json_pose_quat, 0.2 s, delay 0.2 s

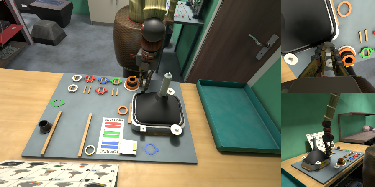R 522 95 882, -1 0 -100, -16 -99 0, 13. Base. Camera 1040 96 1400, -66 -1 -75, -13 99 10
{"arm": {"position": [0.522, 0.095, 0.882], "rotation": [0.002, 0.997, -0.082, -0.004], "gripper": 0.013}, "base": [0.000, 0.000, 0.000]}

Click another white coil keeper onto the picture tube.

{"arm": {"position": [0.522, 0.095, 0.876], "rotation": [0.001, 0.997, -0.082, -0.003], "gripper": 0.008}}
